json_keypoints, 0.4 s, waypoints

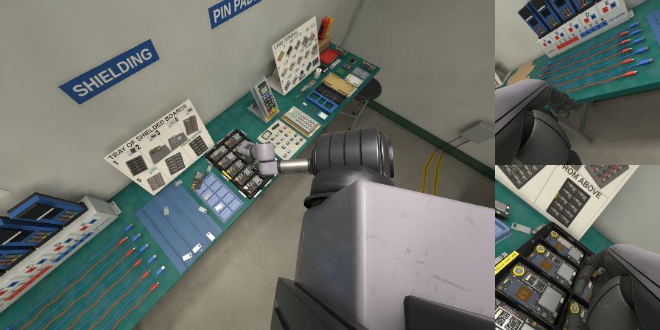R 285 -447 71, -1 1 -100, 87 -50 -1, 11, tips 15 28 108, 23 65 110, 5 43 74, -11 40 66, -27 38 59. L 298 359 193, 0 0 -100, -100 0 0, 96, tips 15 12 123, 26 -105 124, 5 -106 125, -16 -106 122, -40 -102 103. Base. Head -76 66. Camera 174 -58 900, 10 -40 -91, -97 -24 0
{"right": {"points": [286.0, -447.8, 190.7, 271.6, -439.2, 70.8, 298.9, -454.9, 70.6], "thumb": [15.4, 27.7, 108.4], "index": [22.5, 65.2, 110.1], "middle": [5.0, 43.1, 73.7], "ring": [-11.3, 40.1, 65.9], "little": [-27.0, 37.5, 59.4]}, "left": {"points": [298.5, 359.3, 313.5, 240.4, 359.2, 193.6, 356.4, 359.2, 193.4], "thumb": [15.0, 12.0, 123.1], "index": [25.9, -105.5, 124.4], "middle": [5.0, -106.2, 125.3], "ring": [-16.1, -106.3, 121.7], "little": [-39.7, -102.0, 103.2]}, "base": [0.0, 0.0, 0.000], "head": [-1.326, 1.148]}

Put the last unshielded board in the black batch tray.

{"right": {"points": [426.2, -365.1, 187.5, 388.4, -350.9, 71.8, 435.6, -362.7, 65.4], "thumb": [15.3, 16.1, 108.4], "index": [23.7, 76.9, 109.1], "middle": [5.0, 43.5, 73.4], "ring": [-11.4, 39.9, 65.7], "little": [-27.3, 37.5, 58.6]}, "left": {"points": [299.3, 359.6, 313.9, 241.3, 359.5, 193.9, 357.3, 359.6, 193.8]}, "base": [0.0, 0.1, 0.000], "head": [-1.325, 1.148]}
